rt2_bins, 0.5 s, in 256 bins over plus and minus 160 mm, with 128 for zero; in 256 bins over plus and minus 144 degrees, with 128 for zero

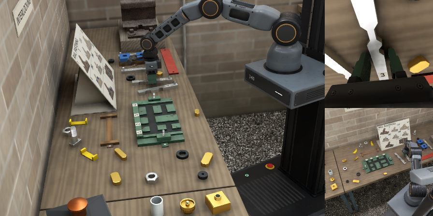R 481 -414 21, -1 0 -100, -37 -93 0, 38. Base. Camera 1212 1234 874, -37 -79 -49, -89 45 -4

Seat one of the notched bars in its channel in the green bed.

0 128 128 128 128 128 128 254 128 128 128
